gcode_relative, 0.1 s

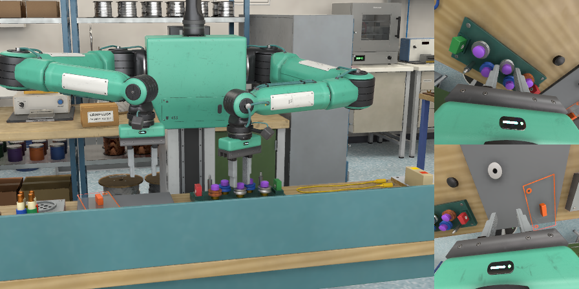R 562 -193 105, 0 0 -100, 6 -100 0, 44. L 543 61 61, 0 0 -100, 49 -87 0, 34. Base. Camera 1965 -222 500, -96 15 -23, 15 99 0

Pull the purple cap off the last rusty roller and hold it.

T1 G91 G1 X0.0 Y0.0 Z0.0 A0.0 B0.0 C0.0 S44.1
T2 G91 G1 X-0.1 Y0.4 Z1.6
